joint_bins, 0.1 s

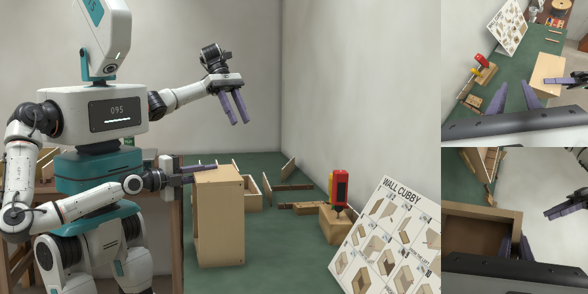R joints 33 30 -62 118 -145 14 -81, 428 127 242, 39 92 0, 0 0 100, 15. L joints 132 74 -95 127 -81 84 40, 432 267 383, 56 -15 -82, -26 -97 0, 40. Torso joints 387. Base. Camera 1258 -880 577, -61 77 -20, 79 62 -2

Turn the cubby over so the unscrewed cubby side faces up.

130 129 129 128 131 128 130 0 128 128 128 128 128 128 128 79 128 128 128 128
